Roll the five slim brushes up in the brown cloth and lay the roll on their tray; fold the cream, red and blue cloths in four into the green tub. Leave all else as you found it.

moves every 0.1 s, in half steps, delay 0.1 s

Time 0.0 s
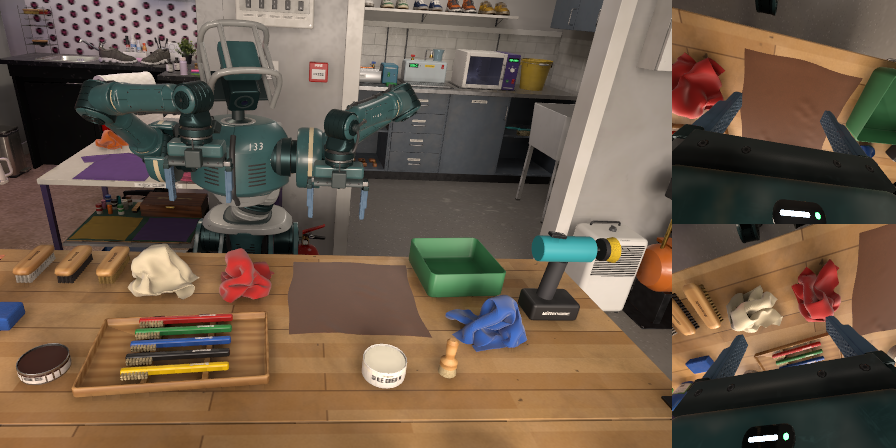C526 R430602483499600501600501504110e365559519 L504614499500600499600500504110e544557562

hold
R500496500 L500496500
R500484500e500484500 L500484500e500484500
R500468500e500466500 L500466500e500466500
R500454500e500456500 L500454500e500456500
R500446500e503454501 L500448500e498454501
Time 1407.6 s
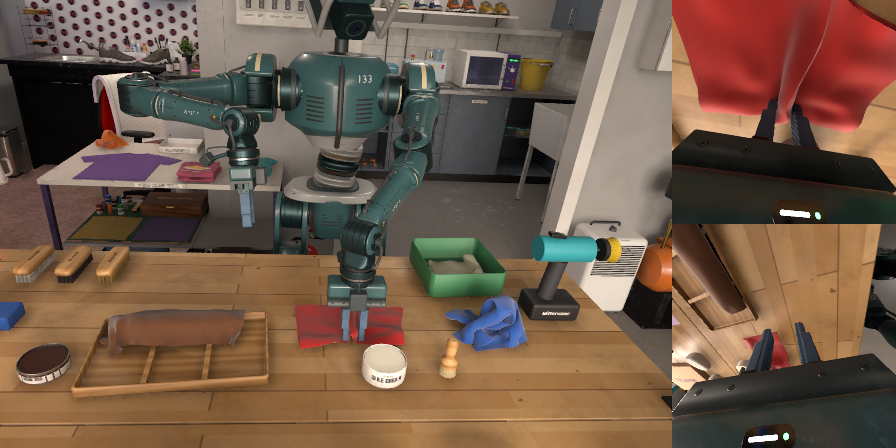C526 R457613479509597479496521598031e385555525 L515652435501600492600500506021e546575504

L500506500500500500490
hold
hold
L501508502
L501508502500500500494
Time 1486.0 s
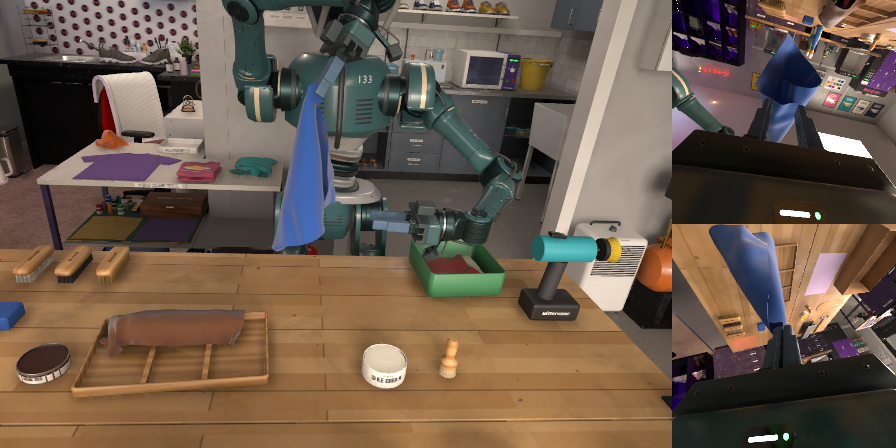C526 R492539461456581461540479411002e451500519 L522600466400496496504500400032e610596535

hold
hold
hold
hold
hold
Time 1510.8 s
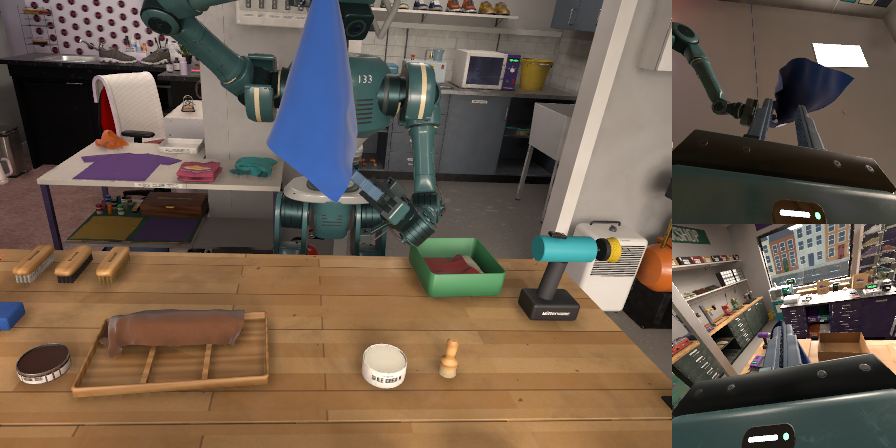C526 R492493450537504407407500463002e404509528 L507571457428436474534500406032e566624542

hold
hold
hold
hold
hold
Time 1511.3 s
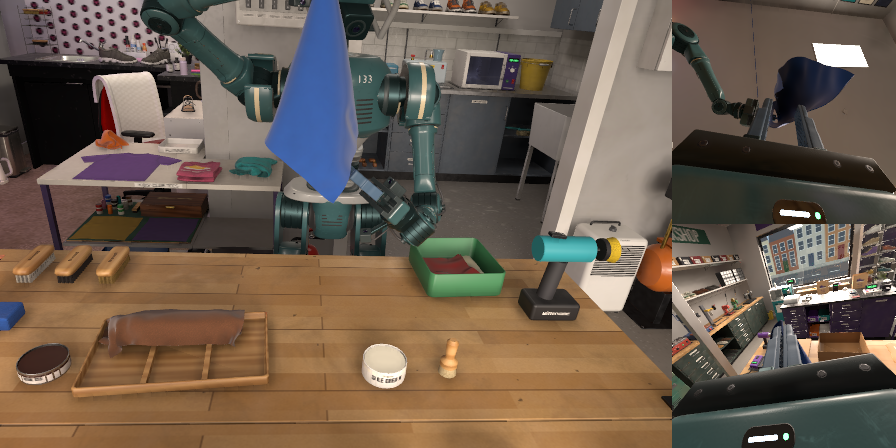C526 R492493450537504407407500463002e404509528 L507571457428436474534500406032e566624542

hold
hold
hold
hold
L498500501
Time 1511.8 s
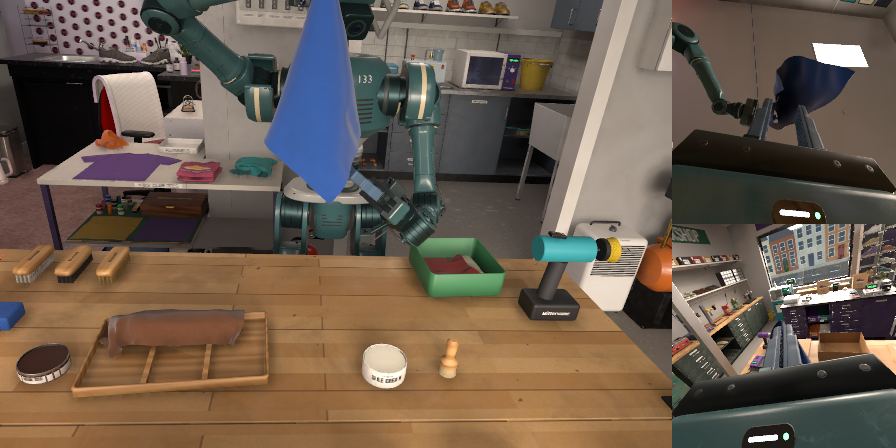C526 R492493450537504407407500463002e404509528 L507571457428436474534500406032e566624542

L491492500
L483482496502498499500
L476474495501496497500
L473470494501496497500
L471466493501498497500
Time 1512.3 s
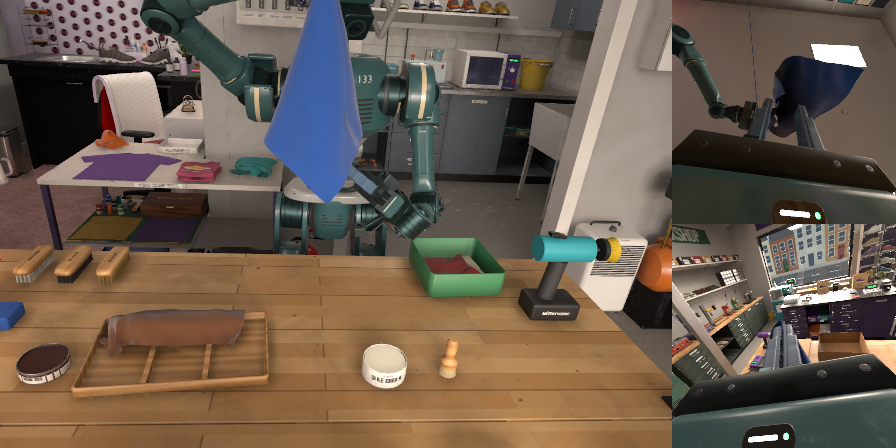C526 R492493450537504407407500463002e404509528 L503567457428437472536500407032e565623541

L470466491501498497497
L470468491501498497500
L473472492
L475476493e495488483
L477480493e495488483
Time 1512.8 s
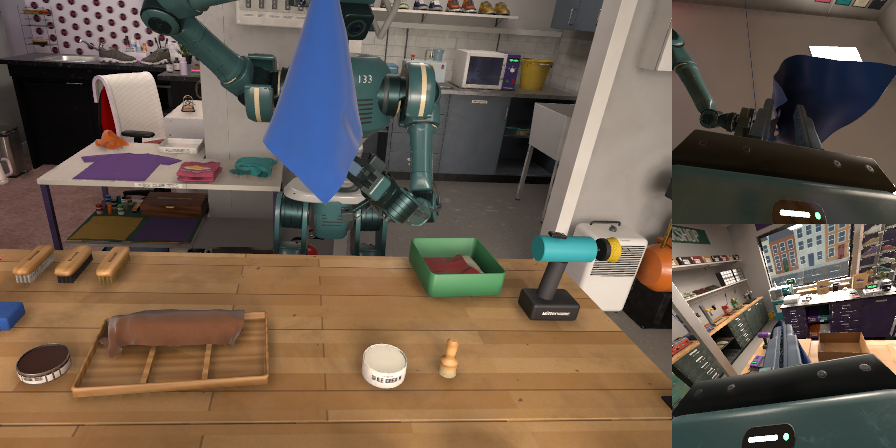C526 R492493450537504407407500463002e404509528 L495558454427438471537500407029e562620536

L478482490
L478482490
L481484491
L482484493
L484488494
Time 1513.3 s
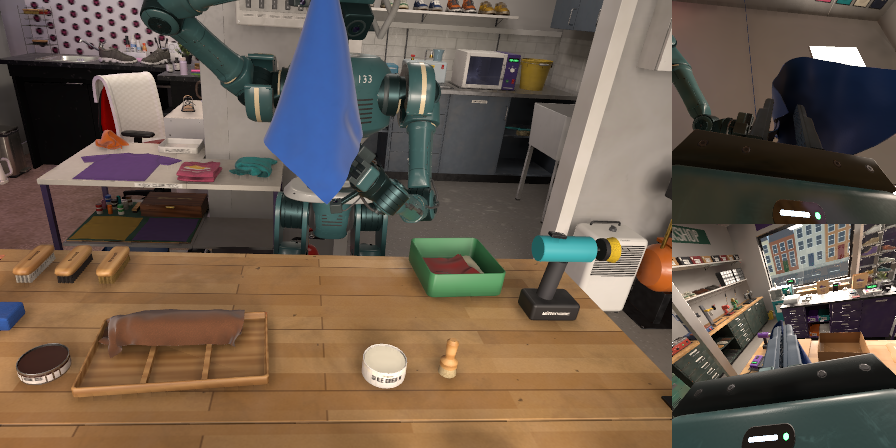C526 R492493450537504407407500463002e404509528 L489553452427438471537500407029e559617531

L489490494
hold
hold
hold
hold
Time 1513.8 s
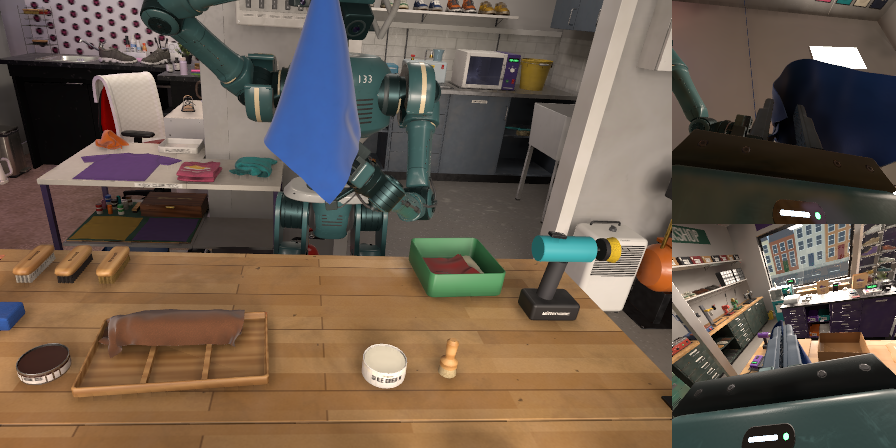C526 R492493450537504407407500463002e404509528 L487552451427438471537500407029e557616529

hold
hold
hold
hold
hold
L500500500500500500494
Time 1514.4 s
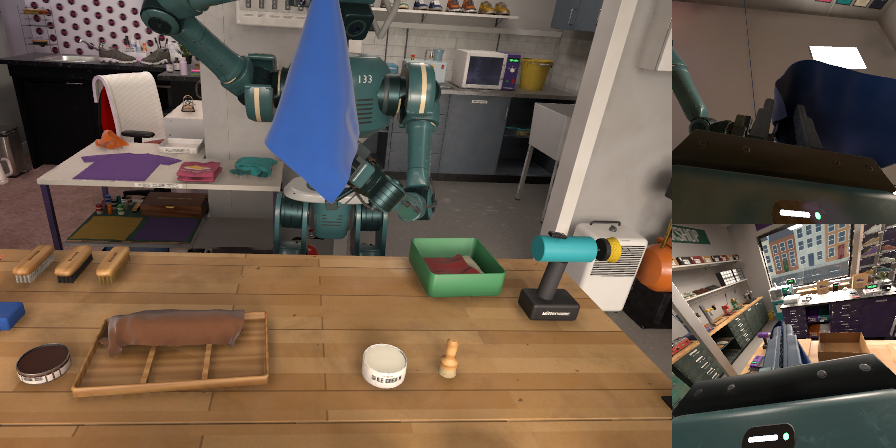C526 R492493450537504407407500463002e404509528 L487552451427438471537500407029e557616529

hold
hold
hold
L500500500500500500495
hold
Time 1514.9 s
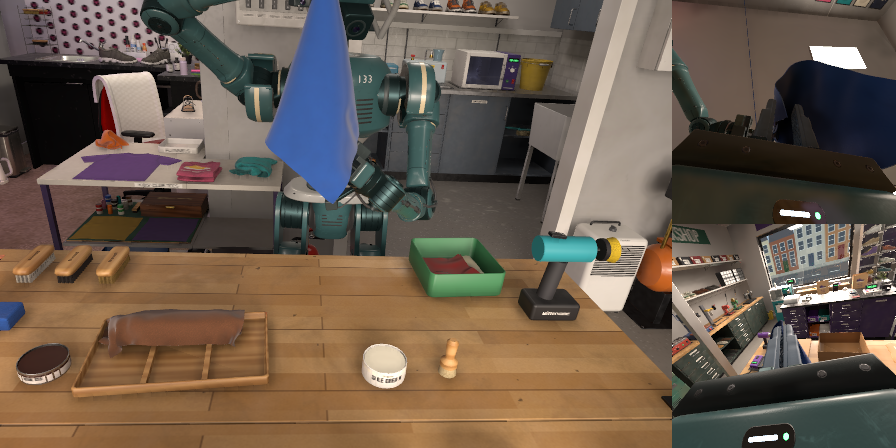C526 R492493450537504407407500463002e404509528 L487552451427438471537500407019e557616529

L500500500500500500496
hold
L500500500500500500495
hold
hold
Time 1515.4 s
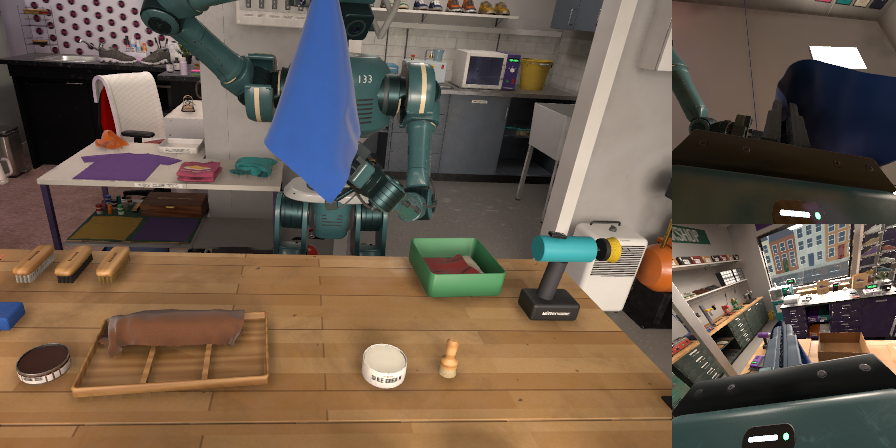C526 R492493450537504407407500463002e404509528 L487552451427438471537500407009e557616529

hold
L500500500500500500497
hold
L500500500500500500505
hold
L500500500500500500495
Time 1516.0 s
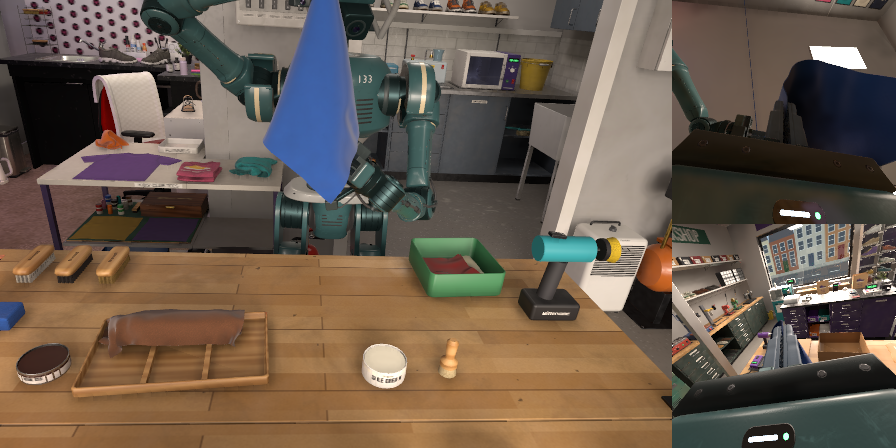C526 R492493450537504407407500463002e404509528 L487552451427438471537500407005e557616529

hold
hold
hold
hold
hold
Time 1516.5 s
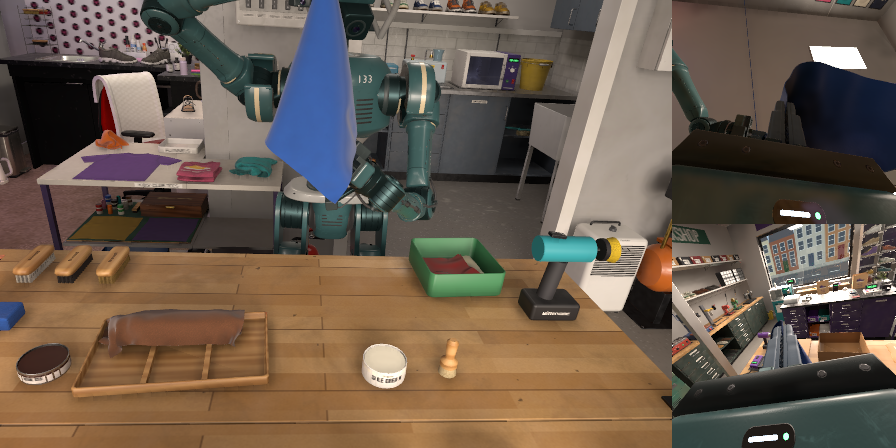C526 R492493450537504407407500463002e404509528 L487552451427438471537500407002e557616529

hold
hold
hold
hold
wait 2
R498506501502506499500 L500502504501498497500
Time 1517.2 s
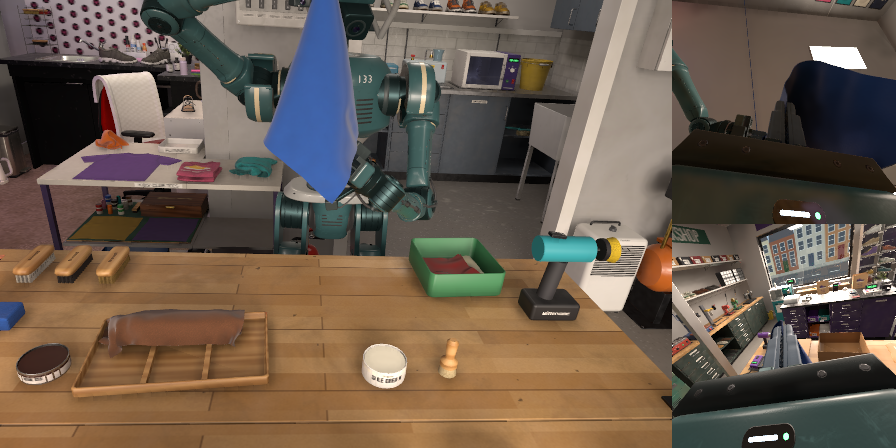C526 R492493450537504407407500463002e404509528 L487552451427438471537500407002e557616529

R494510501504514500500 L502506510502498495500
R492512501504520500500 L504510514504498494500
R491514500506524499500 L505512515504498494500
R488518499508526499500 L505512517503498492500
R487518499508528499500 L505514517503498492500
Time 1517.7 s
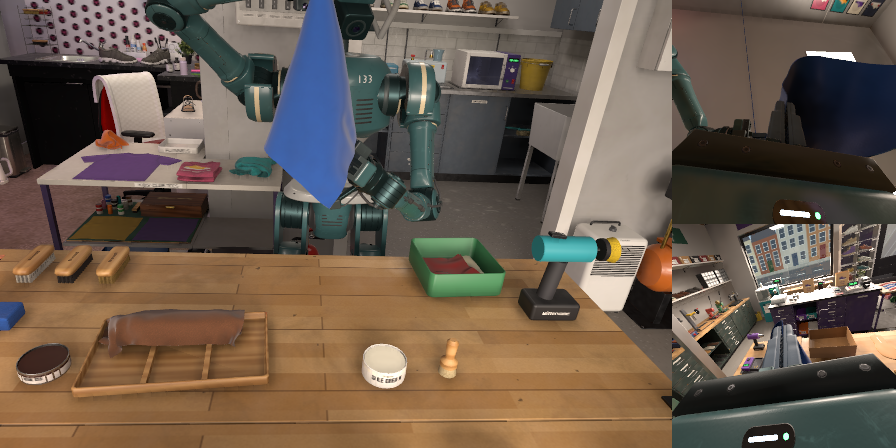C526 R491496450524507403403501476002e408506527 L488554454425442468539501408002e562617531

R487520501508530499500 L507514516505498491500
R489522500508530499500 L506514519504498489500
R488522499508528499500e539478498 L508514518504498489500
R487524499510528498500 L507516516504500489500
R486524502512526497500 L505518517503502488500e551488497
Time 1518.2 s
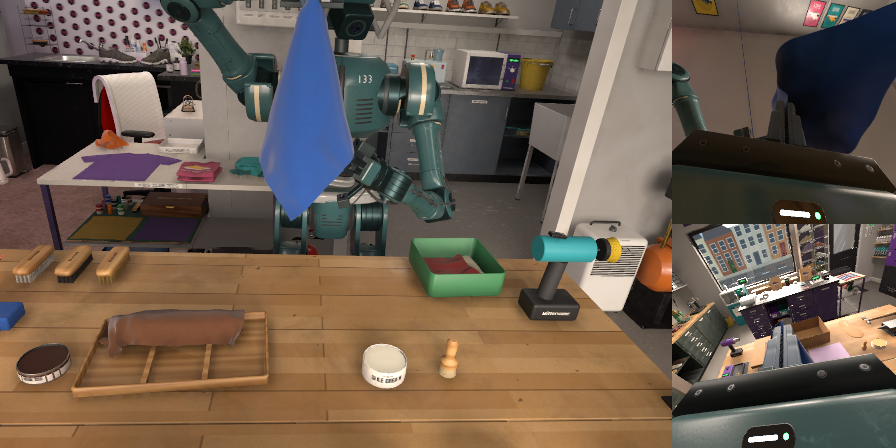C526 R487502449498515401400504503002e417501526 L490557459421450464541501409002e572618534

R486526502514526496500 L507518516503502486500e555484496
R486528502515526494500 L510520518502502484500e556478497
R485530505513526490500 L510522518504502483500
R485532506515526489500 L510524518504502483500
R485532506517526488500 L512524517503504481500
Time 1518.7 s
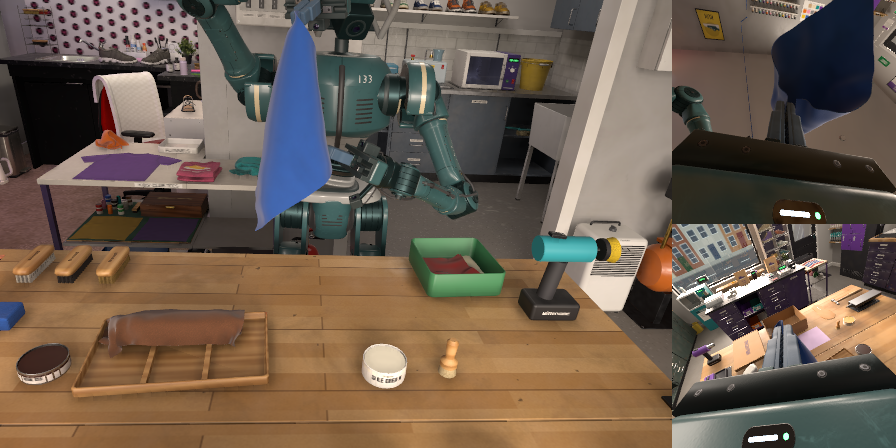C526 R483509450475527407404507528002e425499524 L492563463414463464539498408002e587613533

R486534508516524486500 L514524516504506479500
R486536508515524485500 L514524516504504479500
R487534510515522485500 L515522513504504479500
R491532508515520485500 L516520511504504479500
R492534508514520483500e513498499 L517518510504504479500
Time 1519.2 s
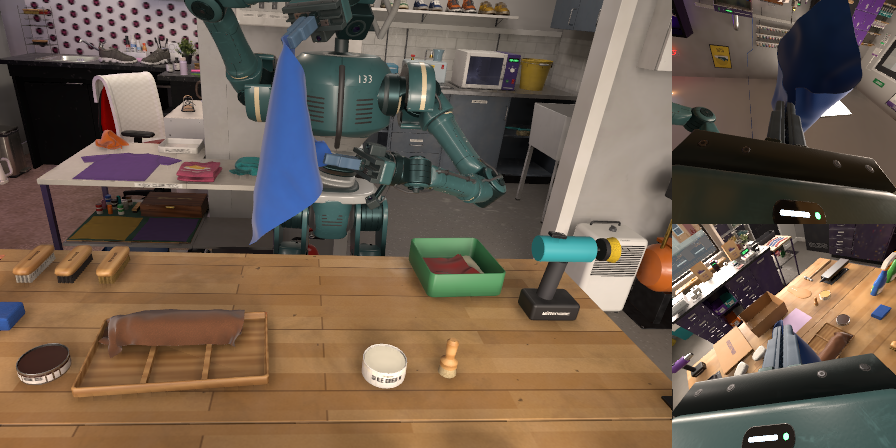C526 R479518452460545420415513550002e430500521 L496569468408481466536495407002e602602532

R493536510514520483500e511492506 L521516508503504477500
R495536513515518480500e504498500 L526516508502506475500
R495540513515518478500e499502498 L530516509504506474500
R494542511514518477500e496500502 L534516507504504474500e538442501
R495540513513518475500e493504499 L536516506503504472500
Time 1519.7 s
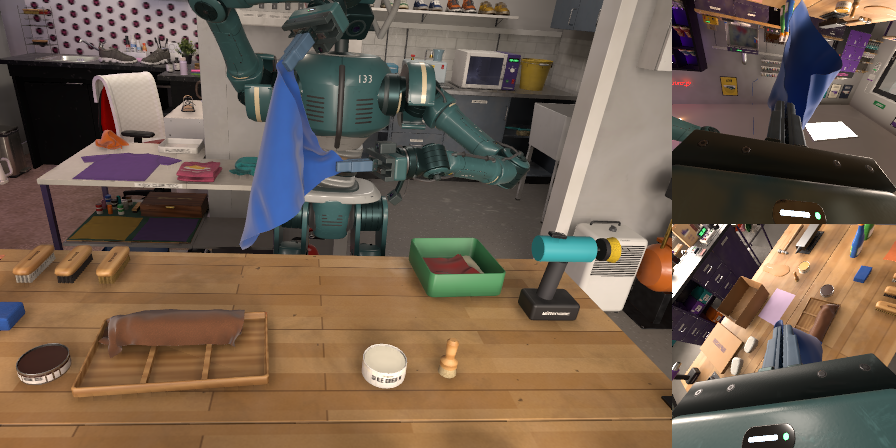C526 R477528455456563436428519567002e432500520 L502574470405503470530491405002e613588532

R496538515513518475500 L534514507503504472500
R497538512514518477500 L533514505504504474500
R496534511513516479500 L530514504505504476500
R496530511510514483500 L528512503504504479500
R498524510509512485500 L524508505501504482500
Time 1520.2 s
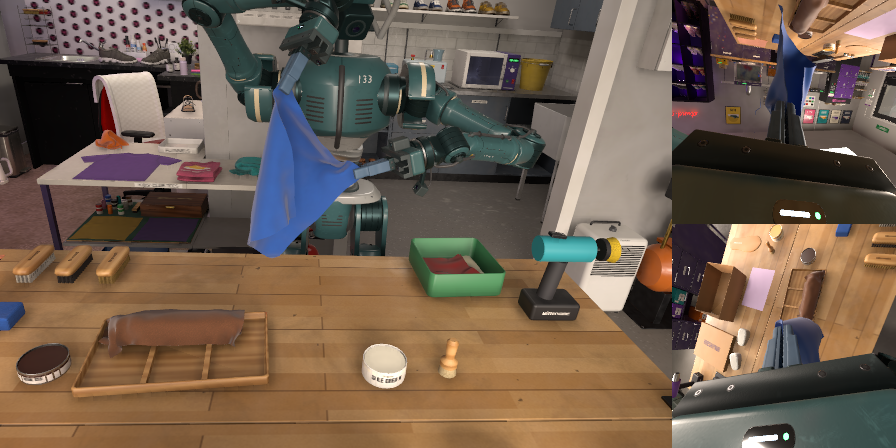C526 R476539459462579451445524580002e429503518 L512578471408527473524487404002e620575533

R499520507506510489500 L519506503501504487500
R499512503504506494500 L510504502501502493500
hold
hold
hold
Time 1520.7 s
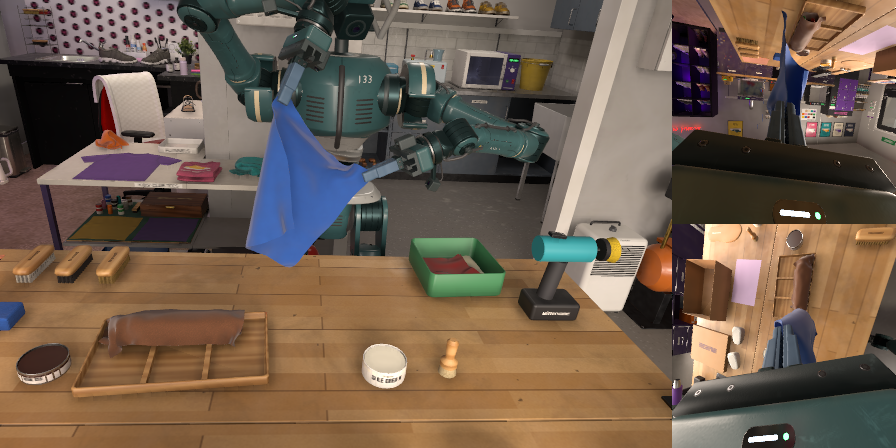C526 R476543460466584458453524585002e427506517 L516579472410537476521486403002e622572534

hold
hold
hold
hold
hold
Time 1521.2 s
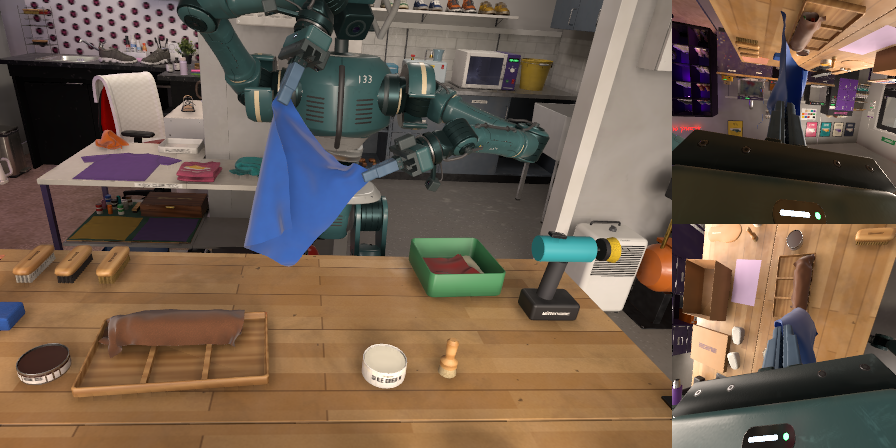C526 R476543460466584458453524585002e427506517 L516579472410537475521486403002e622572534

hold
hold
hold
hold
hold
R502508504501502493500 L507500501499502494500
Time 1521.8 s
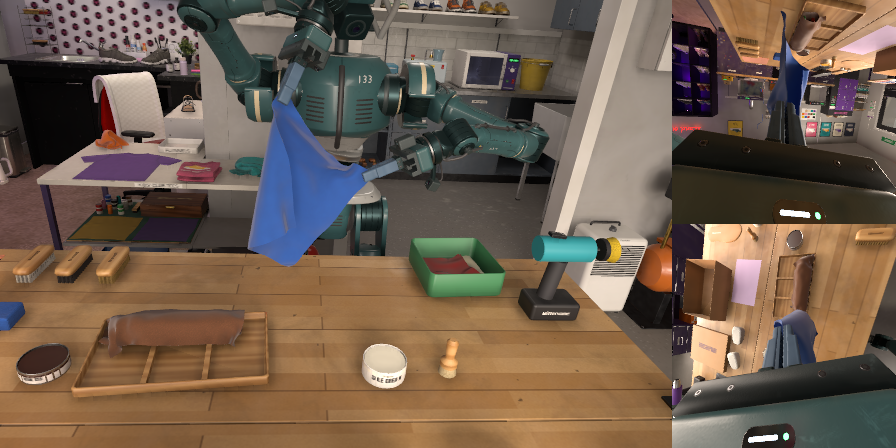C526 R476543460466584458453524585002e427506517 L516579472410537475521486403002e622572534

R503518507503506488500 L515500500499502487500
R503526512504508485500 L522498499500502485500
R504530514505508482500 L527498501499504483500
R504534514506510480500e478512499 L529498502500504480500
R504536514508512479500 L531498502499504478500
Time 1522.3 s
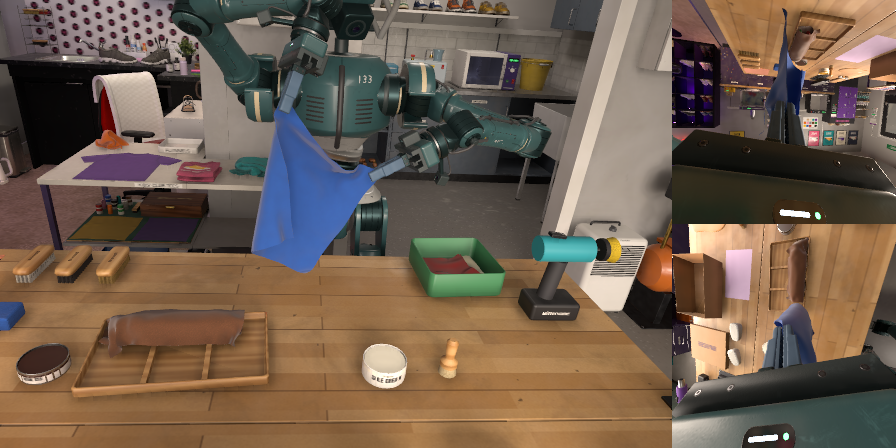C526 R477548462474589462460526588002e423508516 L520579473414546477517484403002e623569534

R505538515508512479500 L531498502498504477500
R506540515507512477500 L529498502498504477500
R505538515507512477500 L529498502499504478500
R504538514508512479500 L527498501499502478500
R505536511507510482500 L522498501500502480500
